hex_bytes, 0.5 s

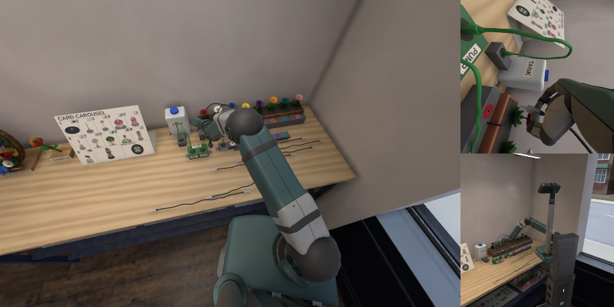R -156 720 687, 15 61 78, -94 -17 31, 2, tips 18 34 106, 19 57 108, 7 45 63. Base. Head 10 57. Camera 893, 0 84 54, 100 0 0

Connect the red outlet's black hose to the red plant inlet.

9777A9B0581C68566AFFD800800800800800800800800800800800800800800
